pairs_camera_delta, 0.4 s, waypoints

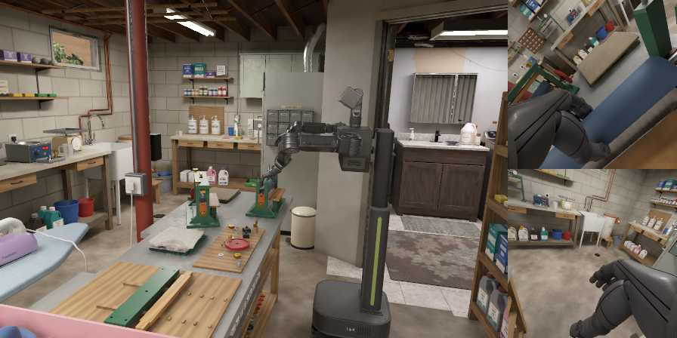R 182 -175 2619, -44 90 -3, -55 -24 80, 64, tips 13 1 104, 18 77 106, 3 78 106, -10 78 102, -23 77 91. L 82 108 2118, -2 98 19, 97 7 -25, 41, tips 13 -12 105, 18 -66 106, 3 -66 105, -10 -66 102, -23 -64 92. Base. Camera 667, 2 -98 -20

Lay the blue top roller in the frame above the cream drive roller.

R: position x=+0 y=+0 z=-1 rotation rx=+0.1 ry=+0.0 rz=+0.0 grip=-1 thumb thumb_x=+0 thumb_y=+0 thumb_z=+0 index index_x=+0 index_y=+0 index_z=+0 middle middle_x=+0 middle_y=+0 middle_z=+0 ring ring_x=-1 ring_y=+0 ring_z=+0 little little_x=-1 little_y=+3 little_z=-1 | L: position x=-1 y=+5 z=+0 rotation rx=+0.0 ry=-0.1 rz=+0.1 grip=-14 thumb thumb_x=+1 thumb_y=-37 thumb_z=-13 index index_x=+0 index_y=+22 index_z=-5 middle middle_x=+0 middle_y=+10 middle_z=-2 ring ring_x=+1 ring_y=+6 ring_z=-1 little little_x=+0 little_y=+3 little_z=+0 | base forward=+0 left=+0 turn_left=+0.0
